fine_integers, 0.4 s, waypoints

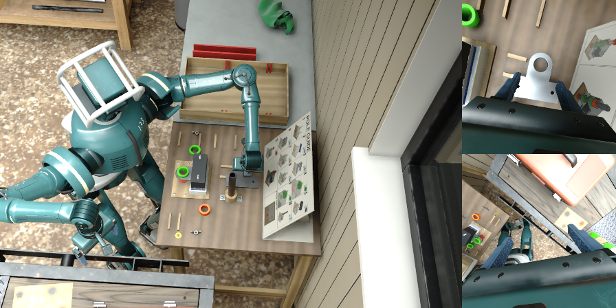R 342 -338 411, 0 0 -100, 0 -100 0, 110. L 391 314 67, -30 23 -92, 78 62 -10, 71. Base. Camera 980 -611 1871, -31 44 -84, 78 62 4
34161,-33758,41111,-31416,1,-4,11000,39122,31360,6728,-12183,-24704,-1064,7089,0,0,0

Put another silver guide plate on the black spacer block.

34171,-33766,41093,-31416,-1,0,11000,37608,32565,2248,-12163,-24699,-1190,7178,-19,-14,1
